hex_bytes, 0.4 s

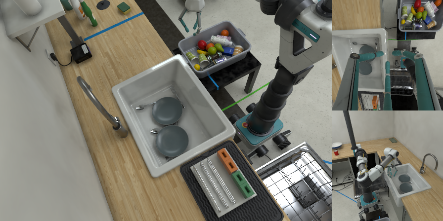R 11 850 861, -11 99 3, 99 11 -8, 31, tips 0 -21 199, 20 11 199, -20 11 199. Base. Camera 1285, -13 89 44, 99 14 0

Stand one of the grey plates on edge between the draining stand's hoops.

7BD7E3860805806753D1D800800800800800800800800800800800800
